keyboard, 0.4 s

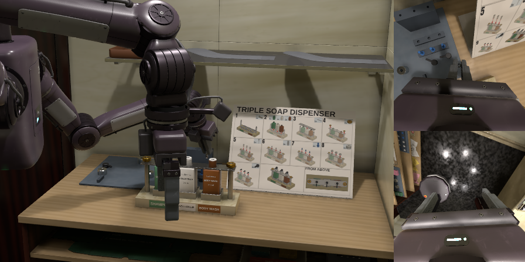R -45 353 838, 0 100 0, 16 0 -99, 110. L 38 580 1787, 27 88 40, 83 -1 -56, 8. Base. Camera 721, 0 28 96, 100 -1 0

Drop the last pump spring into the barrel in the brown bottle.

L> d3 r36 s84 q8 x1
